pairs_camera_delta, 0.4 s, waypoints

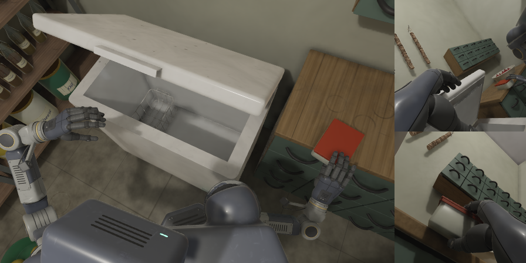R 461 108 854, 45 -77 46, -1 -52 -85, 63, tips 20 30 128, 22 107 122, 4 107 127, -14 106 122, -35 118 91. L -303 -1 738, 85 10 52, -50 46 73, 86, tips 15 4 125, 21 -97 125, 4 -98 125, -12 -98 122, -28 -98 106. Camera 1774, -9 -39 -92

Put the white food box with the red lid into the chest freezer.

R: position x=+0 y=+0 z=+1 rotation rx=-0.1 ry=-0.1 rz=+0.1 grip=-20 thumb thumb_x=+0 thumb_y=+17 thumb_z=-4 index index_x=+0 index_y=-12 index_z=+3 middle middle_x=-1 middle_y=-12 middle_z=+2 ring ring_x=+1 ring_y=-13 ring_z=+3 | L: position x=+0 y=+0 z=+0 grip=-1 thumb thumb_x=+0 thumb_y=+0 thumb_z=+0 index index_x=+0 index_y=+0 index_z=+0 middle middle_x=+0 middle_y=+0 middle_z=+0 ring ring_x=+0 ring_y=+0 ring_z=+0 little little_x=+0 little_y=+0 little_z=+0
